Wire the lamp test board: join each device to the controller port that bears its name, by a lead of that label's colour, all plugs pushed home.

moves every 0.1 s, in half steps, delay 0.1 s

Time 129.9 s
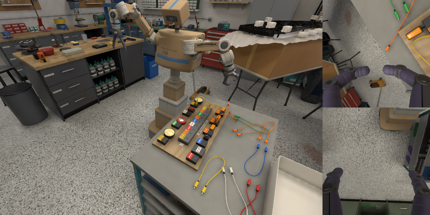C537 R418581560499600498579500439126t500426646i500574647e448520609 L633620483546586523416551481023t500520630i500481630e551562496

L558562556534526537500e591514450
L545584544530524537500e590516459
L529596527526522536500e587530467
L516604514524522534500e576544472
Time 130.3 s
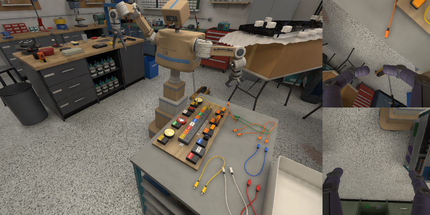C537 R418581560499600498579500439126t500426646i500574647e448520609 L644635494528589537404528506023t500520630i500481630e571563485

L509606509520520534500
L505606506515518531500
L505594506510514523500
L503572506503508514500
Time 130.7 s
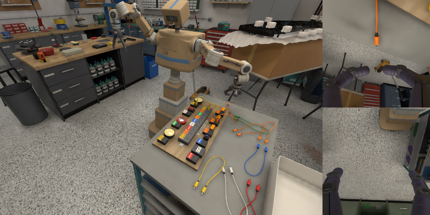C537 R418581560499600498579500439126t500426646i500574647e448520609 L645657495513587547402503522023t500520630i500481630e587574481

L500548504
L500520502498500500500
L500504502
hold
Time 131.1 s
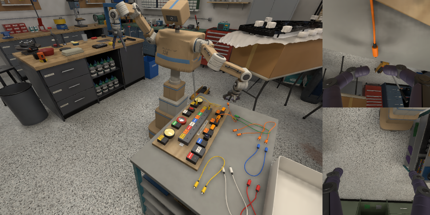C537 R418581560499600498579500439126t500426646i500574647e447520609 L645667496511587548403499524023t500520630i500481630e593580480

hold
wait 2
L496496504
hold
hold
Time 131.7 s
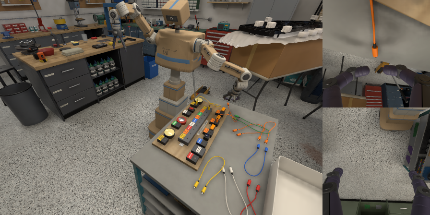C537 R418581560499600498579500439126t500426646i500574647e448520609 L645667496511587548403499524023t500520630i500481630e592580480

hold
L502518502
L504538502500500498500
L504546504
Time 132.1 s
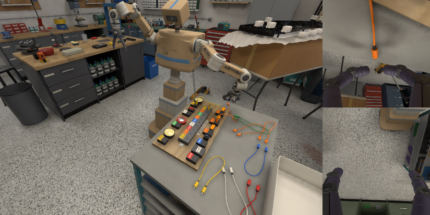C537 R418581560499600498579500439126t500426646i500574647e448520609 L645669496511587548403499524023t500520630i500481630e593581480

L502544502498498498500
L500536502
L500528502498500500500
L500514504
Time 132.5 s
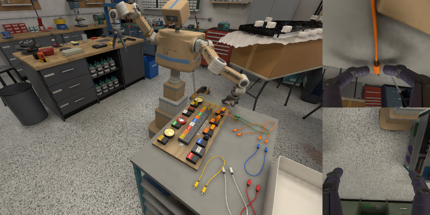C537 R418581560499600498579500439126t500426646i500574647e448520609 L646678496511587547403500523023t500520630i500481630e595587481

hold
L498500502
Li500500501
Lt500496501i500504501
hold
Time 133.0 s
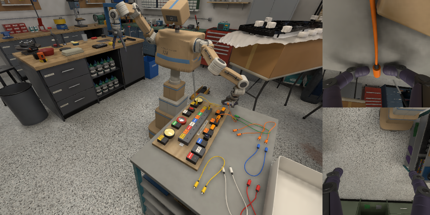C537 R418581560499600498579500439126t500426646i500574647e448520609 L646679496511587547403500523022t500519629i500481630e596589481

Li500505501
Lt500497500i500505500
Li500505500
Lt500497500i500505500
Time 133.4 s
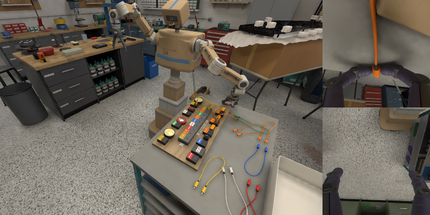C537 R418581560499600498579500439126t500426646i500574647e448520609 L646679496511587547403500523011t500514629i500487630e596589481

Lt500499499i500505498
Lt500491494i500516490
Lt500484488i500526480
Lt500483488i500527479
L498494502t500481488i500528479
